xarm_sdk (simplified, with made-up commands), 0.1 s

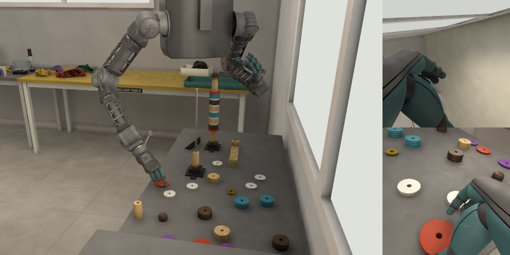R 367 -277 26, -7 38 -92, 98 19 0, 47, tips 15 4 125, 15 89 125, 7 44 75, -10 40 66. L 207 154 492, -18 -76 63, -96 -2 -29, 96, tips 15 12 123, 21 -106 124, 4 -106 125, -13 -107 122. Base. Camera 1545 -536 695, -89 30 -34, 31 95 1
right.set_servo_cartesian([367.5, -277.1, 26.1, 179.9, -22.8, 101.2])
right.set_gripper_position(416)
right.move_thumb(14.8, 4.4, 124.6)
right.move_index(15.1, 88.8, 125.3)
right.move_middle(6.6, 43.8, 74.6)
right.move_ring(-9.9, 40.0, 65.6)
left.set_servo_cartesian([207.2, 153.6, 492.3, -25.1, -46.1, 109.6])
left.set_gripper_position(850)
left.move_thumb(15.0, 12.0, 123.1)
left.move_index(21.1, -105.7, 124.2)
left.move_middle(4.0, -106.2, 125.3)
left.move_ring(-12.5, -106.9, 121.5)
base.move(0.0, 0.0, 0.0)

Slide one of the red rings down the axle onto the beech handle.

right.set_servo_cartesian([366.7, -274.1, 21.1, 179.8, -22.9, 101.2])
right.set_gripper_position(415)
right.move_thumb(14.8, 5.2, 124.4)
right.move_index(15.1, 88.6, 125.3)
right.move_middle(6.6, 43.7, 74.5)
right.move_ring(-9.9, 39.9, 65.3)
left.set_servo_cartesian([207.2, 153.6, 492.3, -25.1, -46.0, 109.7])
